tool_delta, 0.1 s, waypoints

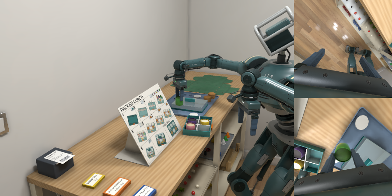R 185 631 1763, 0 100 2, -32 -2 95, 49. L 394 531 1107, 0 100 0, -10 0 99, 110. Base. Camera 751, -1 34 94, 100 3 0

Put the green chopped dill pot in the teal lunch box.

R485405496500500500495 L500501500500500500500 B500500500
